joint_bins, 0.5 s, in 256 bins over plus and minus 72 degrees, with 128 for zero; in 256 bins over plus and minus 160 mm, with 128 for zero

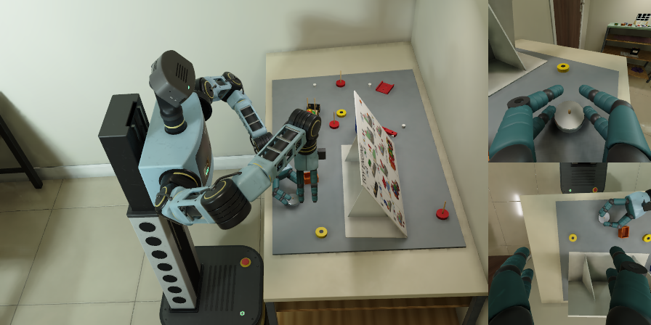R joints 136 35 -114 100 -54 90 147, 433 -130 1075, 0 0 -100, 0 100 0, 112, tips 19 -66 131, 19 66 131, -19 66 131, -19 -66 131. L joints 18 58 -61 129 -143 14 -84, 380 13 829, 43 -83 -36, -89 -46 0, 21, tips 19 21 129, 19 -16 128, -19 -29 131, -19 29 131. Torso joints 630. Base. Camera 450 -1116 2213, -13 68 -72, 99 6 -13

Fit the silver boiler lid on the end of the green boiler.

128 128 128 128 128 128 128 255 128 128 128 128 128 128 128 128 128 128 128 128 181 144 121 132 201 184 89 49 128 128 128 128 127 128 128 128 128 128 128 128 128 128 128 128
